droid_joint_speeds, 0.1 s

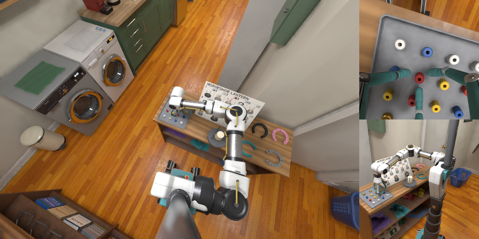R joints 95 3 -105 90 93 -75 20, 538 146 26, 0 0 -100, 40 92 0, 37, tips 0 -25 199, 22 12 199, -21 12 199. Torso joints 367. Base. Camera 62 12 1010, 40 10 -91, 25 -97 0

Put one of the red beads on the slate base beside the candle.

[0.00, 0.00, 0.00, 0.00, 0.00, 0.00, 0.00, 0.83, 0.000, 0.049, -0.009, -0.060, -0.040, -0.013, 0.059, -0.033, -0.013, 0.000, 0.000, 0.000, 0.00]
